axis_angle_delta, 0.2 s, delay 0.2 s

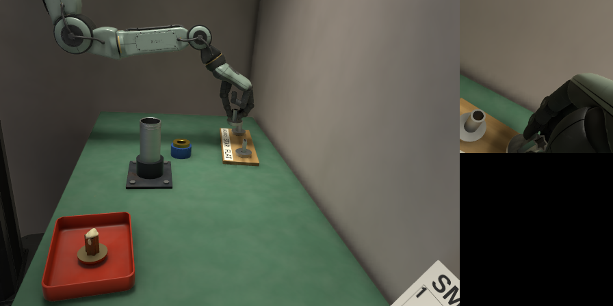R 647 -121 897, 3 -1 -100, 93 -36 3, 13, tips 20 41 149, 31 73 150, 8 72 150, -13 49 71. Camera 208 -1134 1245, 36 84 -41, 93 -35 10

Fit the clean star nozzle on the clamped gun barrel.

position: -7.0 -3.9 6.0; rotation: -0.06 0.09 -0.99 3.8; gripper: 0.0; thumb: 0.1 1.3 -0.4; index: -0.1 -0.5 -0.2; middle: -0.1 -0.7 -0.3; ring: -0.1 0.2 -0.3
